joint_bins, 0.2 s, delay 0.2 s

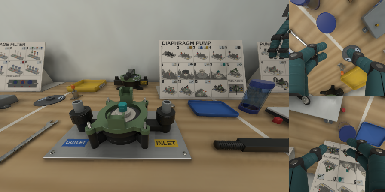R joints 107 76 -97 66 -69 88 84, 535 -447 210, 1 0 -100, -28 96 0, 40, tips 0 -29 145, 12 28 147, -12 28 147. L joints 104 92 -93 85 -72 88 57, 459 473 206, 0 -1 -100, 72 70 0, 40, tips 0 29 145, 12 -28 147, -12 -28 147. Torso joints 478. Base. Head 0 25. Camera 200 0 215, 91 0 -42, 0 -100 0

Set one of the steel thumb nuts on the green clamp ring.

128 128 128 128 128 128 128 79 128 128 128 128 128 128 128 128 128 128 128 128 128 128 128 128 80 128 128 128 128 128 128 128 128 128 128 128 128 128 128 128
